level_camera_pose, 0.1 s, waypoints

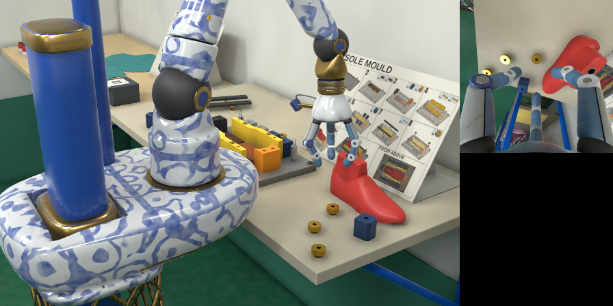R 221 533 1194, 4 99 -11, 92 1 40, 54, tips 0 -35 146, 30 18 147, -30 17 147. Base. Camera 1487, -1 40 92, 100 1 0
R555633549504599489592501540054t500500500i500500500m500500500 B500500500

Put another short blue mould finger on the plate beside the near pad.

R563636531511599488597487478055i501500500
